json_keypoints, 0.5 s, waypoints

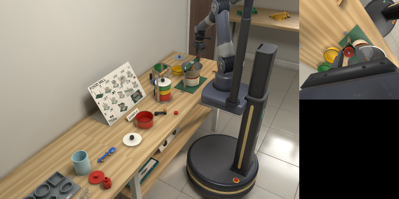R 384 -230 205, 0 0 -100, -90 44 0, 38. Base. Camera -469 1530 1182, 50 -64 -59, -81 -58 -5
{"arm": {"points": [383.8, -230.0, 325.5, 410.2, -242.9, 205.5, 358.0, -217.1, 205.4]}, "base": [0.0, 0.0, 0.000]}

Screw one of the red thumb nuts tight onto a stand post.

{"arm": {"points": [384.0, -230.3, 325.5, 407.0, -212.0, 205.6, 361.3, -248.2, 205.5]}}
